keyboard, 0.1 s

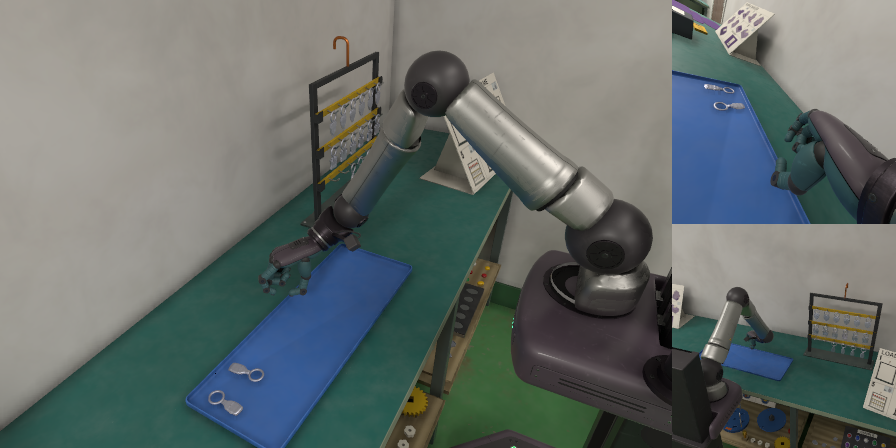R -125 663 759, -26 93 -27, -90 -33 -27, 15, tips 17 26 107, 17 68 108, 7 44 74, -10 40 66, -21 39 60. Base. Camera 1496, -1 54 84, 100 1 0

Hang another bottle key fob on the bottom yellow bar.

> a10 f1 s21 i3 q6 l1 x1
